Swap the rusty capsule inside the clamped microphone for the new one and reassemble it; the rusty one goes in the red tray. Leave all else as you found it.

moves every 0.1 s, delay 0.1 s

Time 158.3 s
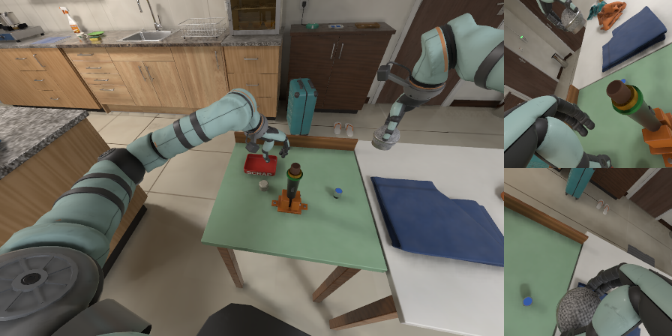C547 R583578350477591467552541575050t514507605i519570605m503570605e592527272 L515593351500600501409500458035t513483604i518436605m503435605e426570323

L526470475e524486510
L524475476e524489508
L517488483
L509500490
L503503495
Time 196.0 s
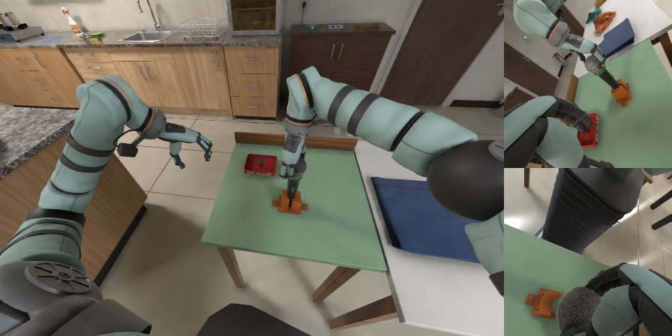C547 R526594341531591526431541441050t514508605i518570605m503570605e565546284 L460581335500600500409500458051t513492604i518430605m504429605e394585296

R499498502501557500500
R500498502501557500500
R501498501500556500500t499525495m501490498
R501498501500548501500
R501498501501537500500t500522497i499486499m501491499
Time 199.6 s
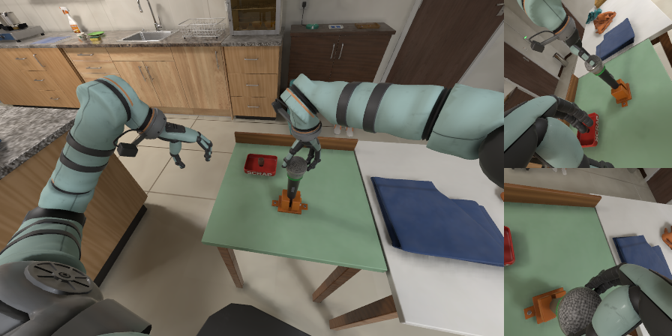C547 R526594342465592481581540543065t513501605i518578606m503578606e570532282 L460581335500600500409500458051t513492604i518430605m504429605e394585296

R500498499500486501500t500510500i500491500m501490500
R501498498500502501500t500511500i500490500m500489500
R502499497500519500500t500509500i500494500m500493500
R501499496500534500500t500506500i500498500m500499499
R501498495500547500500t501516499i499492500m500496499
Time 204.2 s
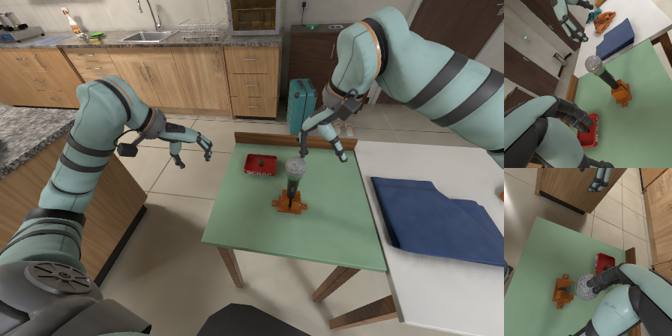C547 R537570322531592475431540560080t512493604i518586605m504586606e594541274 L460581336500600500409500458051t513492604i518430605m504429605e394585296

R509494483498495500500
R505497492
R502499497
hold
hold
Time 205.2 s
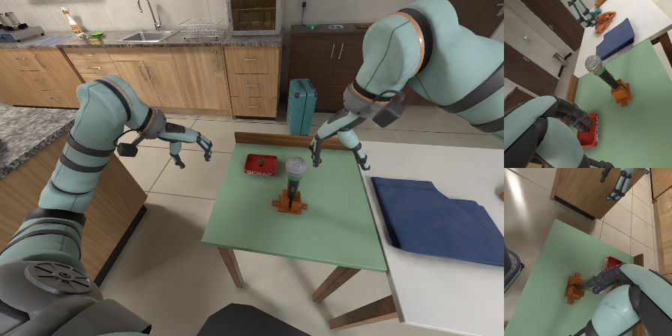C547 R540568317532591475428541556080t512493604i518586605m504586606e597541272 L460581336500600500409500458051t513492604i518430605m504429605e394585296

hold
hold
hold
hold
hold
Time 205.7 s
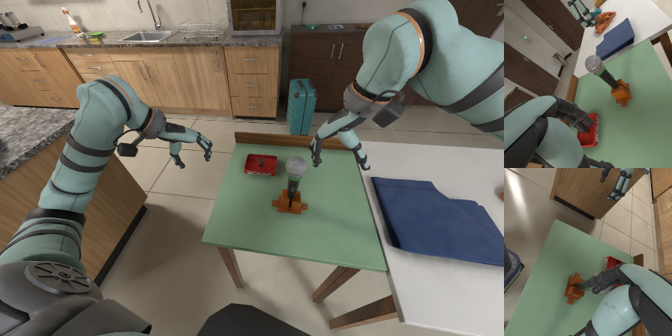C547 R540568317532591475428541556080t512493604i518586605m504586606e597541272 L460581336500600500409500458051t513492604i518430605m504429605e394585296

done
